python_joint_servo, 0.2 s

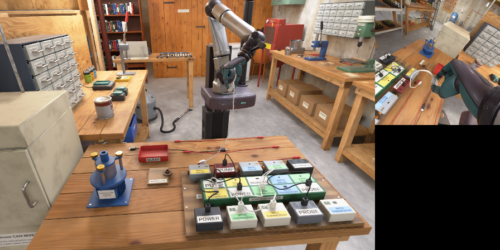R joints -39 -15 -22 126 -53 76 129, 364 -77 374, 27 -10 -96, 2 -99 11, 5, tips 16 32 124, 16 60 125, 6 45 62, -10 43 56, -22 41 51. Torso joints 773. Base. Camera 1284 -422 670, -88 14 -45, 16 99 -1
arm.servo_j([-0.685, -0.270, -0.376, 2.206, -0.931, 1.334, 2.252])
arm.gripper.move(0.005)
arm.move_thumb(0.016, 0.032, 0.124)
arm.move_index(0.016, 0.060, 0.125)
arm.move_middle(0.006, 0.045, 0.062)
arm.move_ring(-0.010, 0.043, 0.056)
arm.move_little(-0.022, 0.041, 0.051)
torso.move(0.773)
base.move(0.000, 0.000, 0.000)

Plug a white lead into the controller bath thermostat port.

arm.servo_j([-0.764, -0.200, -0.198, 2.203, -0.850, 1.426, 2.480])
arm.gripper.move(0.000)
arm.move_thumb(0.018, 0.049, 0.119)
arm.move_index(0.018, 0.047, 0.120)
arm.move_middle(0.006, 0.044, 0.063)
arm.move_ring(-0.011, 0.042, 0.056)
arm.move_little(-0.021, 0.041, 0.051)
